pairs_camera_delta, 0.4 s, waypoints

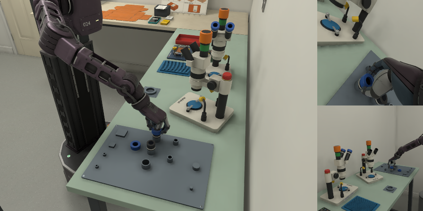R -7 84 900, -2 80 59, 96 18 -21, 30, tips 13 18 104, 20 60 105, 6 61 105, -8 34 49, -18 33 44. Base. Camera 651, 0 -81 -59

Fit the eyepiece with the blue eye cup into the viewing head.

position x=+0 y=-26 z=-15 rotation rx=+0.0 ry=+0.3 rz=-0.2 grip=-15 thumb thumb_x=+1 thumb_y=+16 thumb_z=-4 index index_x=-1 index_y=-8 index_z=-2 middle middle_x=+0 middle_y=-8 middle_z=-2 ring ring_x=+0 ring_y=+1 ring_z=-1 little little_x=+0 little_y=+1 little_z=-1 | base forward=+0 left=+0 turn_left=+0.0
